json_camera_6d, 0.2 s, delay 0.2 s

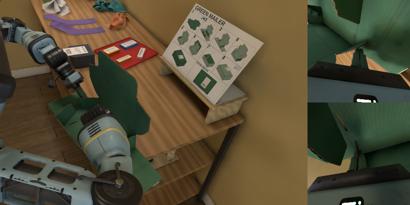R -113 161 884, 28 53 80, -55 -59 59, 2. L -294 -13 1045, 50 80 32, -58 3 82, 0. Base. Camera 747, 12 -75 -65
{"right": {"position": [-0.113, 0.161, 0.884], "rotation": [-0.787, 0.604, -0.130, -0.552, -0.593, 0.587], "gripper": 0.002}, "left": {"position": [-0.294, -0.013, 1.045], "rotation": [-0.644, 0.596, -0.479, -0.578, 0.031, 0.815], "gripper": 0.000}, "base": [0.000, 0.000, 0.000]}

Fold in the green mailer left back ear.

{"right": {"position": [-0.114, 0.169, 0.890], "rotation": [-0.789, 0.597, -0.143, -0.552, -0.587, 0.592], "gripper": 0.000}, "left": {"position": [-0.295, -0.001, 1.030], "rotation": [-0.624, 0.644, -0.443, -0.600, -0.032, 0.799], "gripper": 0.005}, "base": [0.000, 0.000, 0.000]}
